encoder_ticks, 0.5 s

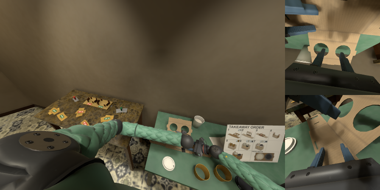R joints 38 49 -78 96 -64 29 -79, 642 -125 22, 10 83 -54, 99 -12 0, 50. L joints 38 22 -77 107 -2 -92 80, 670 -50 101, 67 13 -73, -11 99 7, 47. Torso joints 924. Base. Camera 139 36 875, 69 37 -63, 47 -89 -1
2481,2609,1161,3144,1320,2382,1147,50,2476,2296,1169,3265,2022,1006,2962,47,924,0,0,2048

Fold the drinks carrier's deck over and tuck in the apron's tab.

2517,2613,1123,3127,1265,2391,1200,50,2550,2316,1155,3265,2201,995,2753,31,924,0,0,2048
